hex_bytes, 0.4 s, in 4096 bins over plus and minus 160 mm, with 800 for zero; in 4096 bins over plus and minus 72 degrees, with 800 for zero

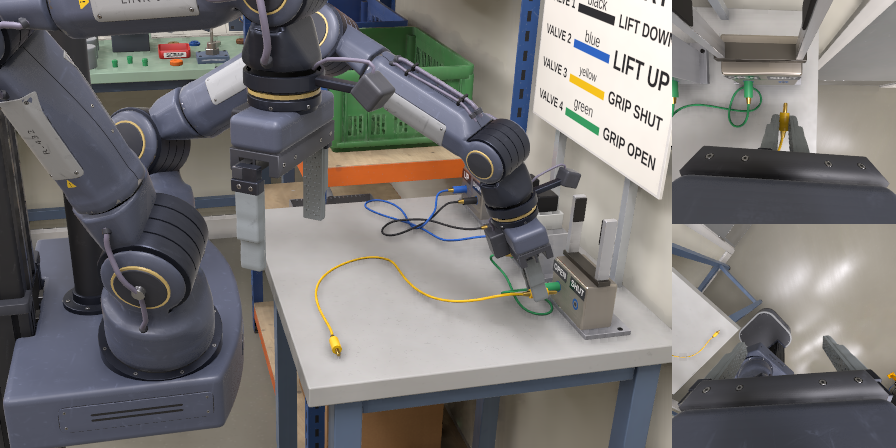R -42 334 726, 0 100 0, -41 0 -91, 110. L 293 590 1092, 35 94 4, 14 -1 -99, 13. Base. Camera 663, 0 41 91, 100 -1 0

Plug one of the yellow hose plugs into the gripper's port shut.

7FC8017FF8008008000008847F194F81F7F67B2FFF800800800
